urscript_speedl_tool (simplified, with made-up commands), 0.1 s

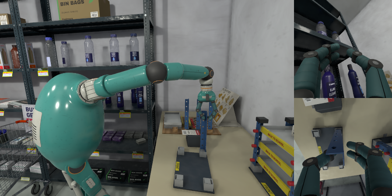R 315 299 845, 5 100 -1, 97 -5 -23, 16, tips 0 -17 145, 12 16 147, -12 16 146. L -405 218 1340, 54 -83 15, 62 27 -73, 15, tips 0 17 145, 12 -15 146, -12 -15 146. Base. Camera 539, -1 21 98, 100 3 0

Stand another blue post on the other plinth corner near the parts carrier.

right: speedl(in_tool([0.005, 0.008, -0.136, 0.00, 0.00, 0.00]), a=5)
right: rq_move(223)
right: set_thumb([0.000, 0.000, 0.000])
right: set_index([0.000, 0.000, 0.000])
right: set_middle([0.000, 0.000, 0.000])
left: speedl(in_tool([0.000, 0.000, 0.000, 0.00, 0.00, 0.00]), a=5)
left: rq_move(224)
left: set_thumb([0.000, 0.000, 0.000])
left: set_index([0.000, 0.000, 0.000])
left: set_middle([0.000, 0.000, 0.000])
set_base([0.000, 0.000, 0.00])
